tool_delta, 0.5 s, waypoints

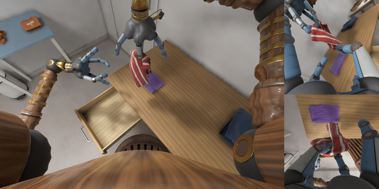R -7 435 438, 0 100 -1, -9 0 -100, 0, tips 0 -9 179, 116 0 177, 1 10 180, -116 0 177. L -206 549 432, 100 7 -4, -4 0 -100, 49, tips 0 34 179, 146 0 158, 0 -34 179, -146 0 157. Base. Head 0 63. Camera 1593, 0 89 45, 100 0 0

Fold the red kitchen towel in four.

R500500500500499466500t500535472i500500500m499450453r500500500 L517497496500503501499t500500500m500500500r500500500 B500500500 E501500
